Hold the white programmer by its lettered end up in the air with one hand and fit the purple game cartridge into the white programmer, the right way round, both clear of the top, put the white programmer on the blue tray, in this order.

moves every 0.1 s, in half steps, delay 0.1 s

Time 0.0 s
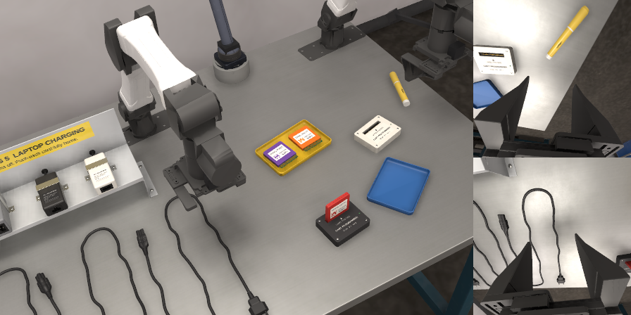C547 R459703421499600502586500551075 L587704496498600502586501550075

hold
L495502496500490500500
L488508489498476501500
L484512484497462502500
L479514480498456504500
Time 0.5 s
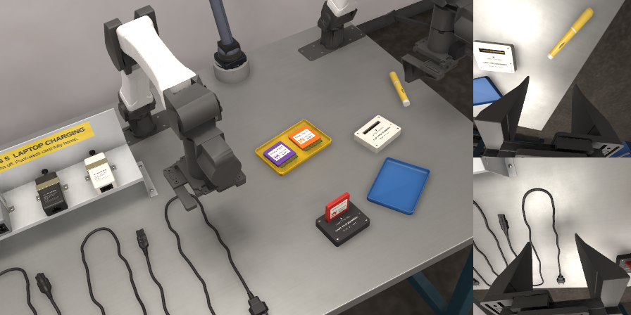C547 R459703421499600502586499551075 L586704495498600501582501557075

L475514478498454504500
L474512477498454504500
L474514477499452506500
L475514478499452506500
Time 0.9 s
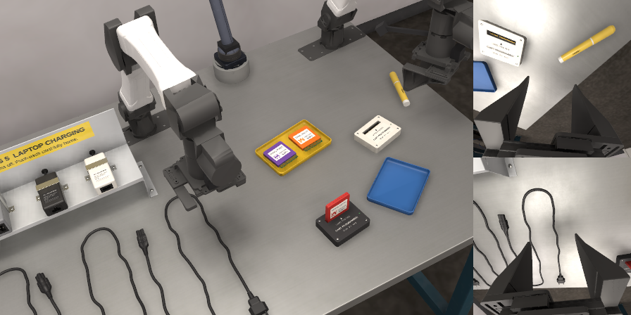C547 R459703421499600502586499551075 L582707491496600499564503577075

L476514480499452506500
L476516480499454506500
L475514478499454506500
L474512479499454506500
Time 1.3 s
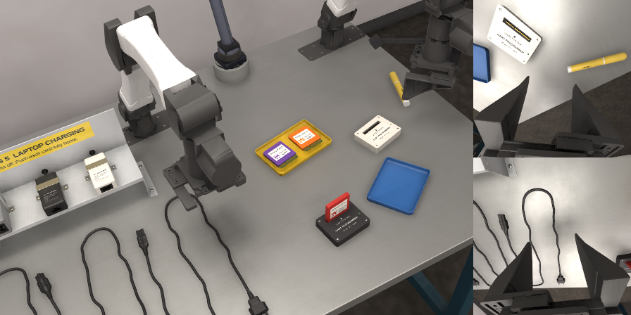C547 R459703421499600502586499551075 L578709488494600497540505592075

L474510479499454506500
L474510479499454506500
L473512478500454507500
L473512478500454507500
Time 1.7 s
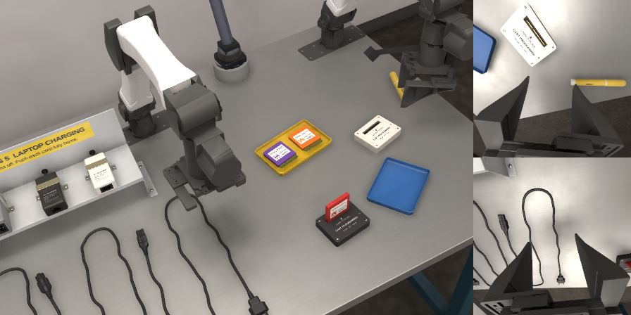C547 R459703421499600502586499551075 L574712484491600495513506599075

L473512478500454507500
L475510478500454507500
L474510477500454507500
L474512477501454509500
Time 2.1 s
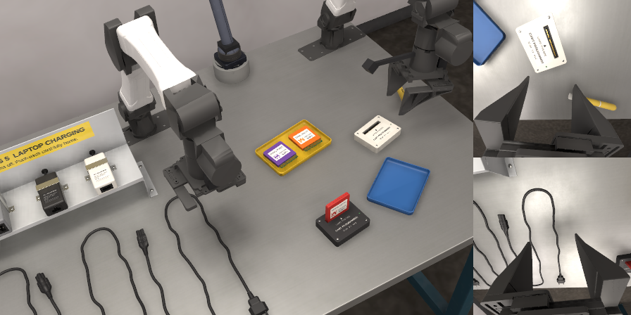C547 R459703421499600502586499551075 L570714481489599493486505599075

L473512478501454509500
L474512479501454509500
L475510478503454508500
L475510478504454509500
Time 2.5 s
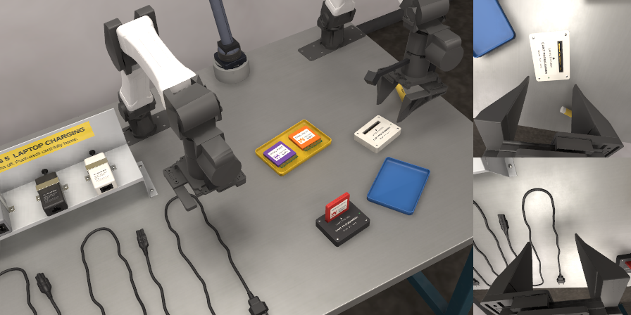C547 R459703421499600502586499551075 L566717477486599491459503591075

L476510480503460508500
L480508485502466506500
L486504490501478504500
hold
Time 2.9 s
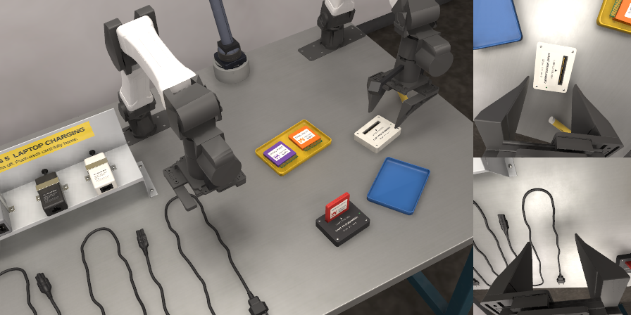C547 R459703421499600502586499551075 L562719474484598490440499580075

hold
hold
L498508501
L498520501499500503500
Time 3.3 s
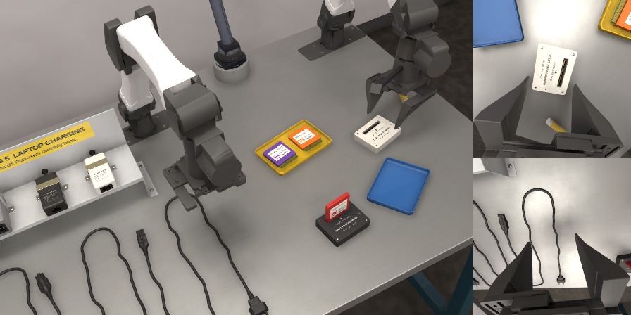C547 R459703421499600502586499551075 L562719474484598490437498578075

L497528502501502502500
L498534501
L501538502
L498540501
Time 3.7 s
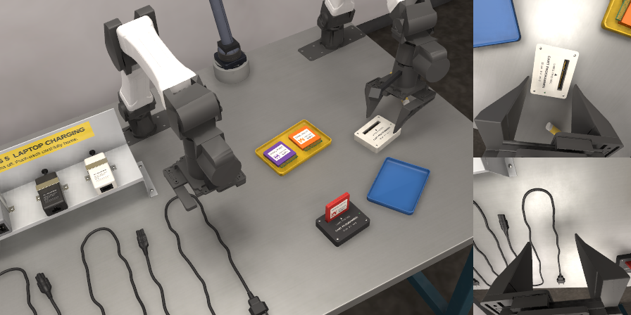C547 R459703421499600502586499551075 L562723474484598489438498578075

L498538501
L501534502
L499524503
hold
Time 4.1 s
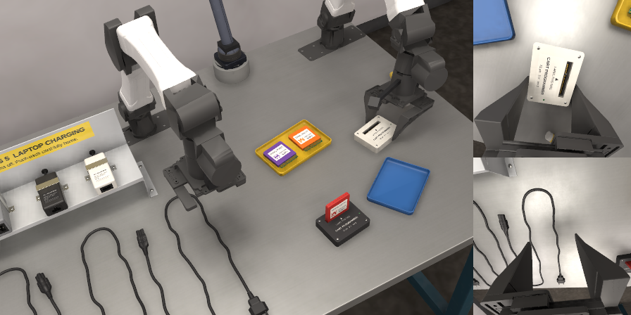C547 R459703421499600502586499551075 L562729474483598490438498578075

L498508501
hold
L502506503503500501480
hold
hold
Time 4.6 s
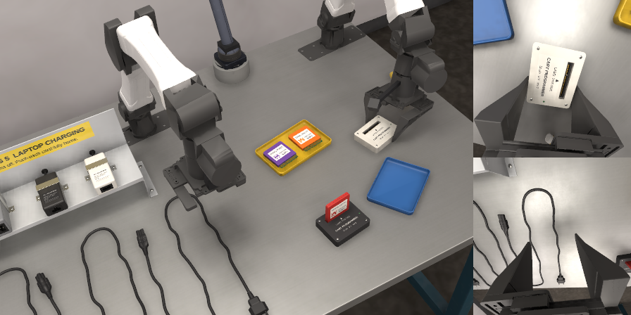C547 R459703421499600502586499551075 L562729474484598490438498578070

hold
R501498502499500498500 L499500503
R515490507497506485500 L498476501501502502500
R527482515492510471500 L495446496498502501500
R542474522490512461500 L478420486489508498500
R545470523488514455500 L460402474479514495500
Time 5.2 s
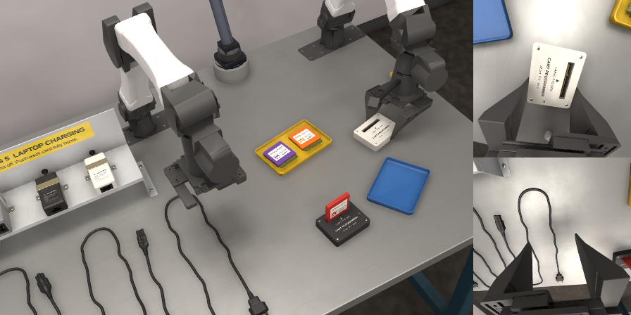C547 R461702422506600501587494548075 L561727474483598491438496579070

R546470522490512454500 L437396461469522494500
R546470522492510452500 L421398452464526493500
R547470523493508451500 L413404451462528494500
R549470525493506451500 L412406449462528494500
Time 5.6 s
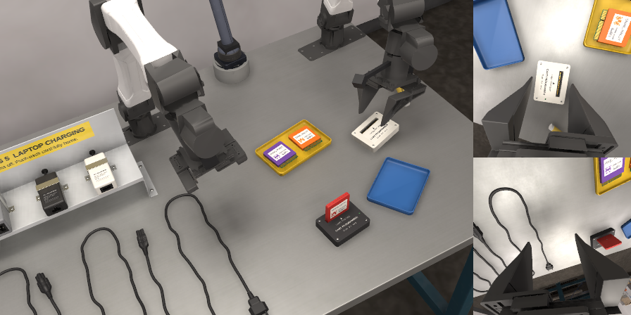C547 R469697426532595494586474543075 L553711468485596479447510584056

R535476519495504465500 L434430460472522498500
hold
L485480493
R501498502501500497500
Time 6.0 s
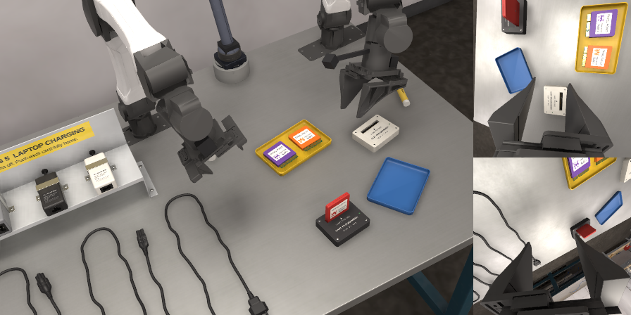C547 R476693429551585490580457542075 L542700462483592465458525587055

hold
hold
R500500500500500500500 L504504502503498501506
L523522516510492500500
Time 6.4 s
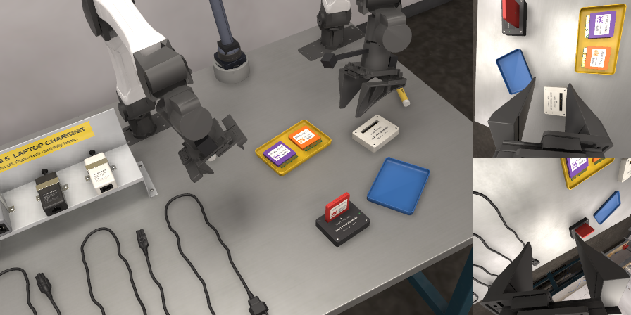C547 R476693429552585490579456542075 L542700462483592465458525587055

L545544530521486502506
L564562543528480502500
L573574549532478505506
L571574551533478506500
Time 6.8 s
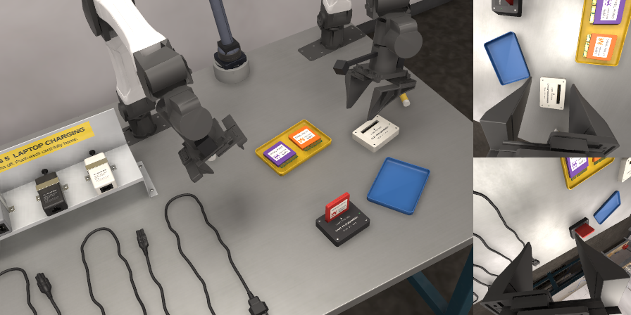C547 R476693429552585490579456542075 L549706466485595474451516586073

L566568547532480507500
L554558540526484506500
L541548532521488505500
L525530522514492503500
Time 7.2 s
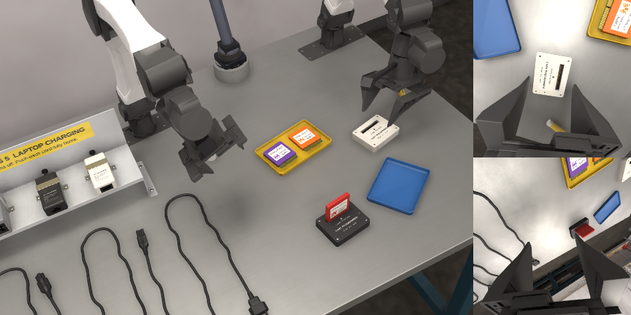C547 R476693429552585490579456542075 L560717473483598488441500581073

hold
hold
L503508505
L503510505
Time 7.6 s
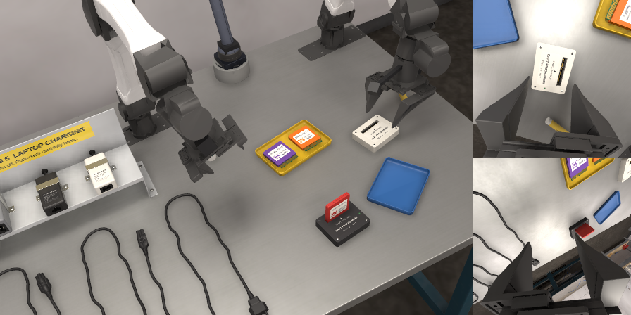C547 R476693429552585490579456542075 L562719475483598491440497580073

L502516503
L501522502500500500500
L503530501
L502532499
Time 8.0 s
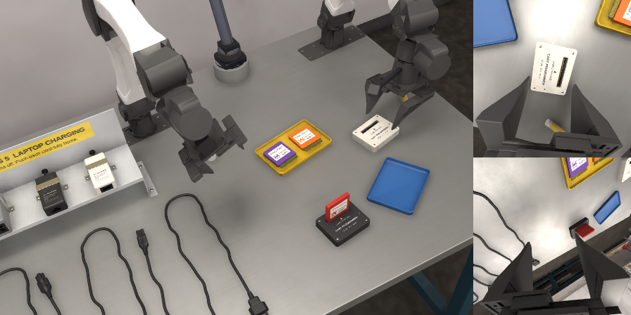C547 R476693429552585490579456542075 L562721475483598491439496580073

L502534499
L503534501500500500500
L502534503
L501534504
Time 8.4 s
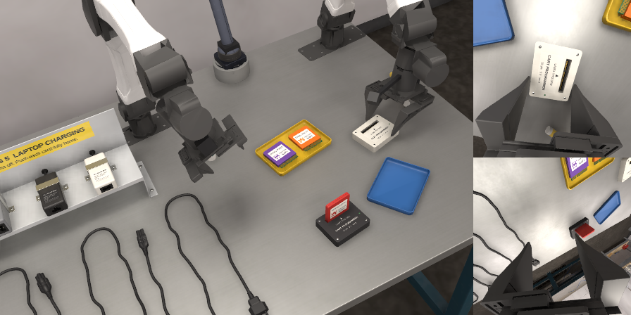C547 R476693429552585490579456542075 L562726475483598491440497580073

L499526503
hold
hold
hold
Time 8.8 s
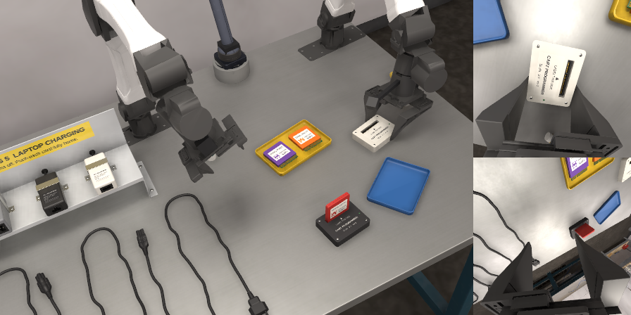C547 R476693429552585490579456542075 L562729475483598491440497580073

L502506503502500499482
hold
L502506503
hold
R501498502501500497500 L502502503
R513490508500500486500 L499480503500500500500
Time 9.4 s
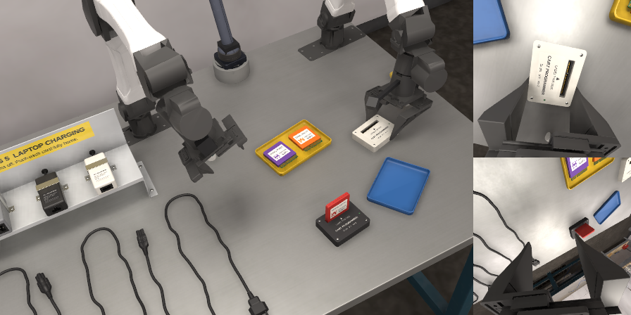C547 R476693429552585490579456542075 L561729475483598491440497580070

R527480515498500472500 L496454501
R536472521496498462500 L486426490493504497500
R540468523495498457500 L473410475483510497500
R544466525497496456500 L452406462474516494500
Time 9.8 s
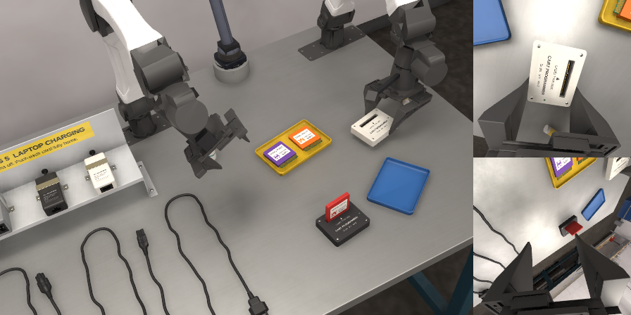C547 R480690432565576490571445544075 L560723475483598491441497581070

R544466525499494457500 L436408457469522494500
R544464525499490457500 L424408453465524495500
R544464528499486457500 L422408449463526496500
R545462530499484460500 L422408449462526497500
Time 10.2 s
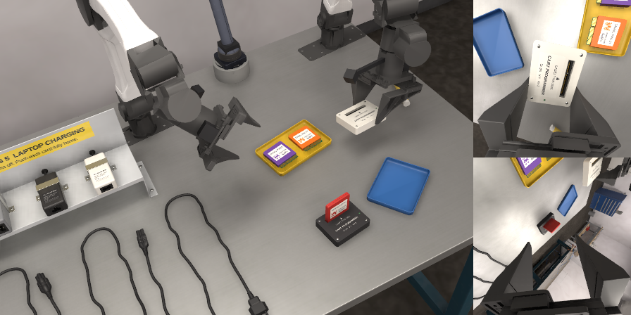C547 R488684436582557492554429546075 L550709468484596477451513586070

R543462531499482460500 L421408448462526497500
R543464531500478461500 L419408446460528498500
R541466532501476463500 L417406446461528500500
R541466532501474466500 L417408446460528501500
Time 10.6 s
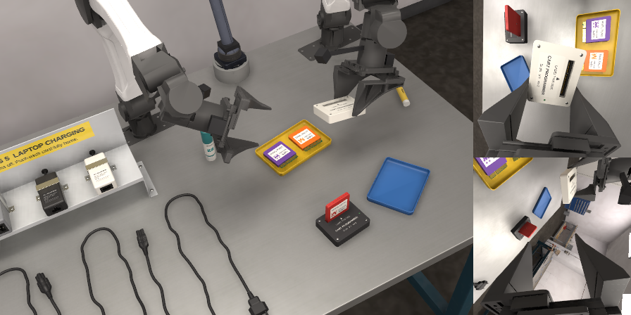C547 R495678440593536502530420551075 L537696460481590461465531588070

R539470529500476468500 L419408449462526502500
R533478523500478476500 L432420457467522501500
R522488519501484484500 L446432464472518502500
R512496511502490492500 L467456477
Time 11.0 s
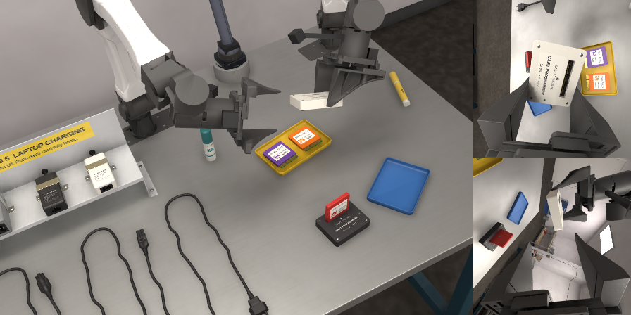C547 R501673445597520514509416554075 L525683453475582448477547585070

R506500508
L492488491
hold
R503504505500498500484
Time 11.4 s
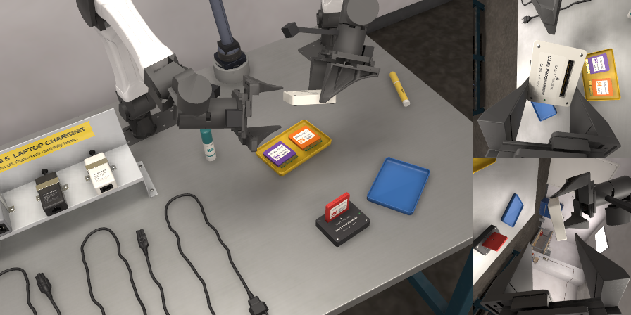C547 R502672445597517517506416554075 L522680451473580446479550584070

R518496512496494498500
R532490519492490496487
R545490520492490496500
R549492515493494497492
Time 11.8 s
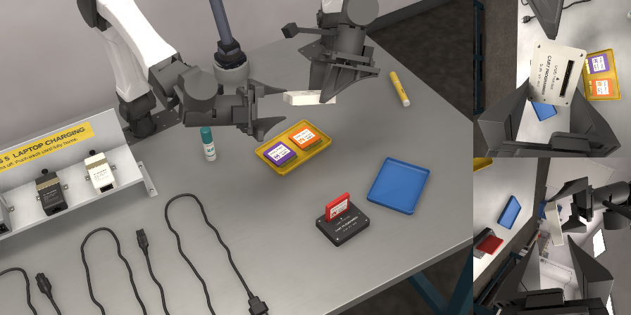C547 R506671448597516520503417556051 L522680451473580446479550584070

R548498510496498498500
R547502509499500498497
R542504508
R533504506
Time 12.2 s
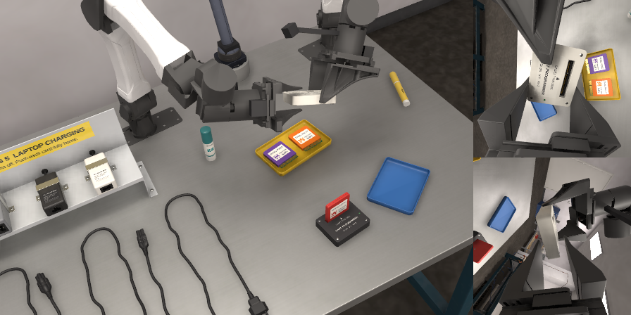C547 R513671450596516521501418558040 L522680451473580446479550584070

R521500502
hold
hold
hold
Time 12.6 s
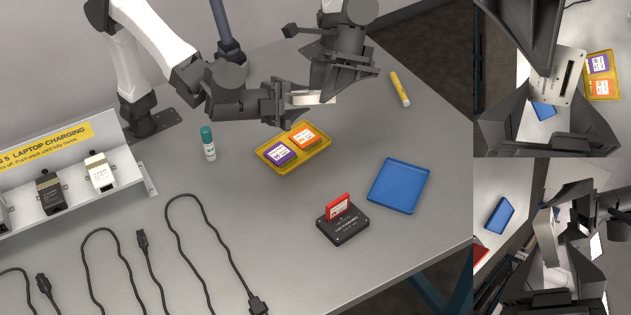C547 R516671451596516521501418558040 L522680451473580446479550584070

R504500499500500500460
hold
hold
hold
L495490493494502502510
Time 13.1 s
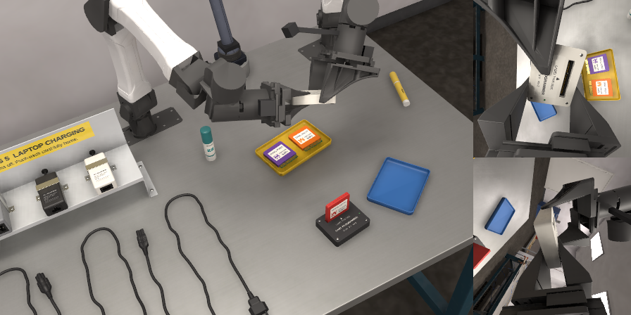C547 R516672451596516521501418557018 L522680451473579446479550584070

hold
L493490493
R504498499
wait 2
L495488496496502501500
L498472511
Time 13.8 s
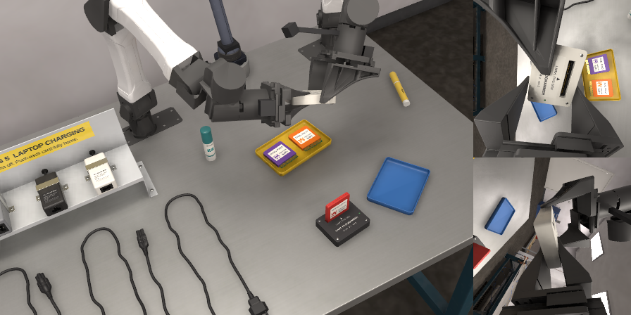C547 R516672451596516521501418557018 L522680451473579445479551584075

R503498498497500499500 L501456526500500500500
R502498492493502497500 L500446536
R500498486489504495500 L502450535
R494498473479508490500 L501466526501500497500
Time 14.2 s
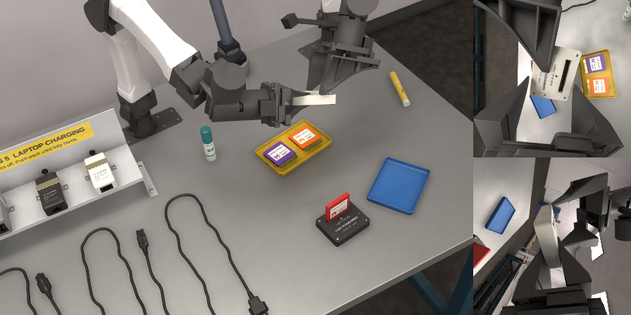C547 R516672450597516520501419558018 L523675454473579446479550584075

R486500459469514487500 L499484516502502496500
R479498449462520487500 L497506509502506489500
R477492445458522485500 L488522508502510482500
R476488444455522485500 L478538510504516471500
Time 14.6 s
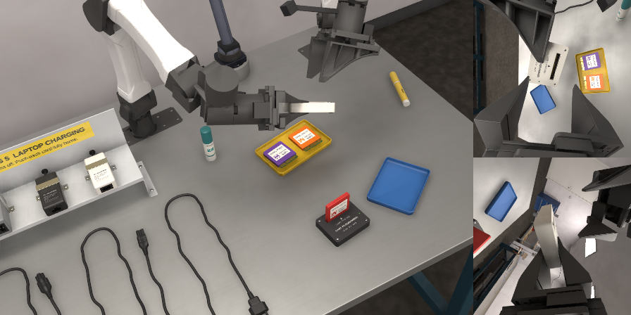C547 R515673444598514511502427569018 L523672457474581447481550585075

R476490444455522485500 L474552511507520464500
R476490444455522485500 L471562510509524460500
R474492445457522486500 L472564509509524457500
R474490445455524487500 L472562509508524458500
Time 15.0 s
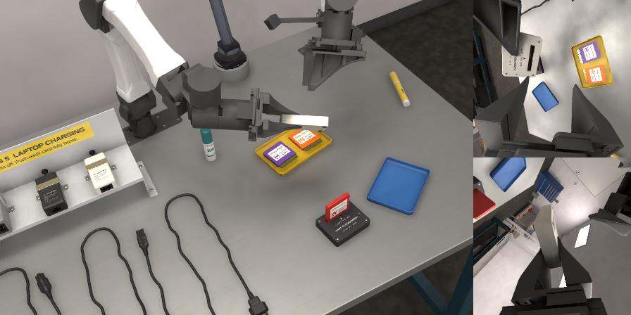C547 R511673435600508496508445583018 L519679459484586451500550587075

R474490445456524489500 L472560509506524459500
R479488451462522490500 L474558511506526459500
R481486462467516491500 L475558510506526459500
R489484476478510493500 L475560510508526458500
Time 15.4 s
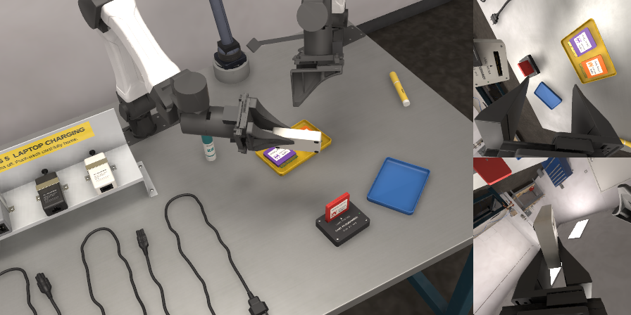C547 R507674426598500482517465592018 L514689460499589455524544587075

R494486487487506495500 L475560510508526458500
L475556510508528458500
R497494495 L474552508506528459500
L475552505504528461500
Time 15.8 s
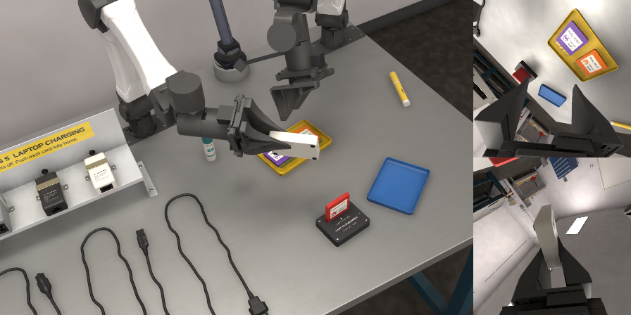C547 R506673423597497478520472594018 L510699462514590458546532583075

L475552505504528461500
L475552505504528461500
L475552505504526461500
L473550504503526459500
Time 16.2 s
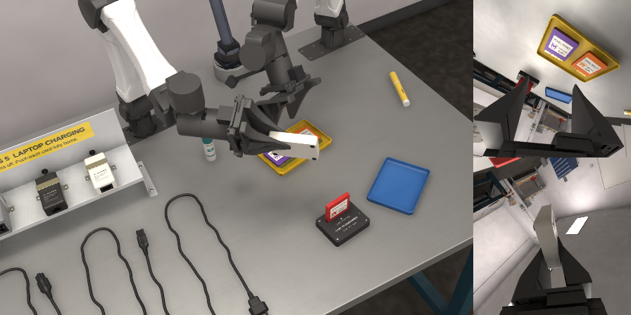C547 R505674423597497478520472594018 L506707463527586457565517574075

L473548504503526462500
L476542504502524467500
L481532504502518474500
L487520502500512483500
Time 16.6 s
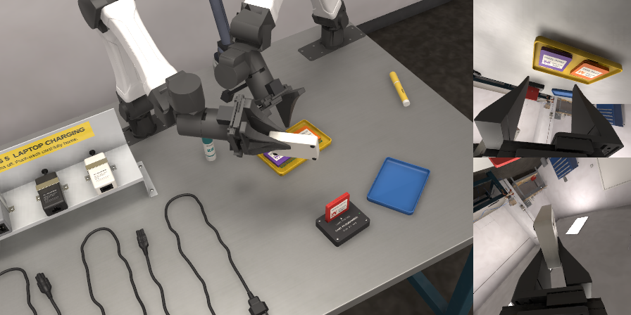C547 R505674423597497478520472594018 L502716464539580454577499564075

hold
hold
L499502498
L499504498500500500495
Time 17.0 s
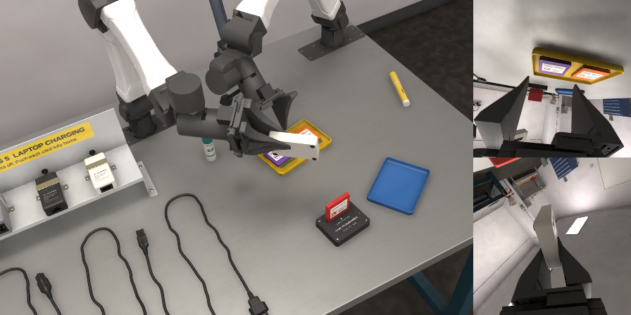C547 R505674423597497478520472594018 L501718465542577452580493560075

L499514498
L501524497501500502490
L503532498502500503500
L506536498
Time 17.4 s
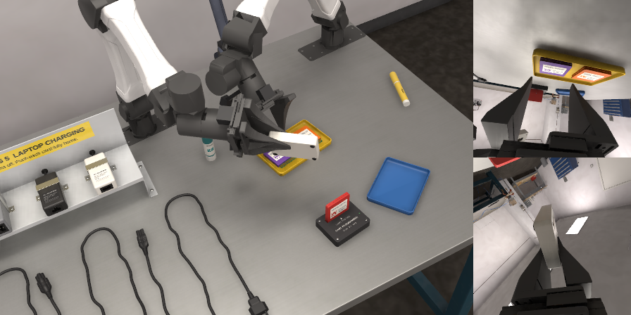C547 R505674423597497478520472594018 L501719464542577452580494560065

L506534498502500503500
L502534499
L500534500
L501532502502500499500
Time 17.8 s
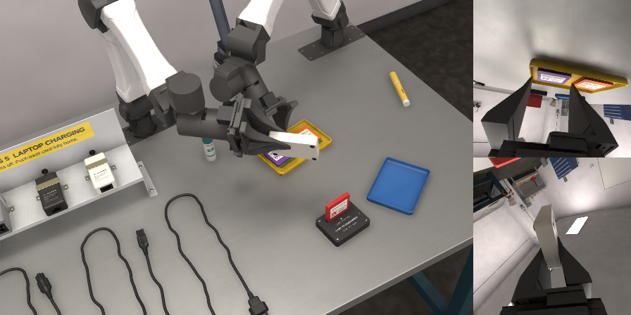C547 R505674423597497478520472594018 L501724464540578452580495560065

L502526503
hold
hold
hold
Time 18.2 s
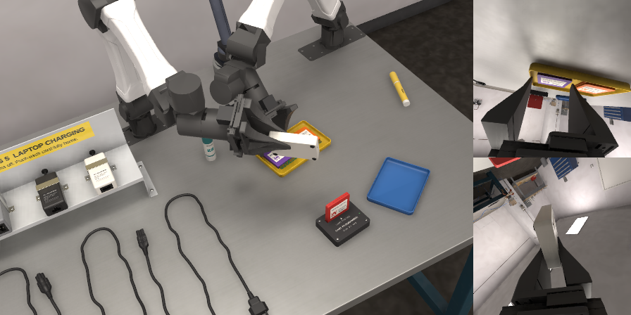C547 R505674423597497478520472594018 L501725463540577451580497560065

L505498507506498498500
L506474501506496498500
L503472501
L499482496
hold
